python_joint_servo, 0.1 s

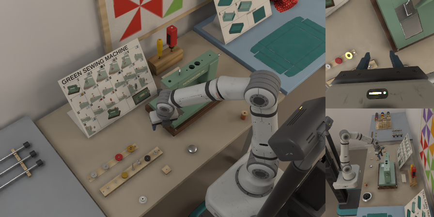R joints -26 9 120 -11 43 57, 471 172 880, 19 -5 -98, -39 -92 -3, 58. Torso joints 342. Base. Camera -146 721 2079, 45 -41 -79, -67 -75 0
arm.servo_j([-0.461, 0.155, 2.094, -0.187, 0.749, 0.991])
arm.gripper.move(0.058)
torso.move(0.342)
base.move(0.000, 0.000, 0.000)

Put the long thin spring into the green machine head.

arm.servo_j([-0.559, 0.250, 1.967, -0.112, 0.861, 1.221])
